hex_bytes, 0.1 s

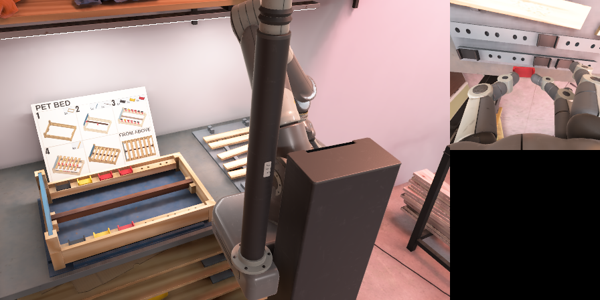R 283 811 1183, 6 99 -10, 87 0 49, 23, tips 0 -24 175, 30 95 176, 0 23 178, -30 97 175. Base. Camera 919, 2 54 84, 100 -3 0

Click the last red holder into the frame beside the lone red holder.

7FB6D57EA800800800F1A8008008008008008008008008008007EF805800800800
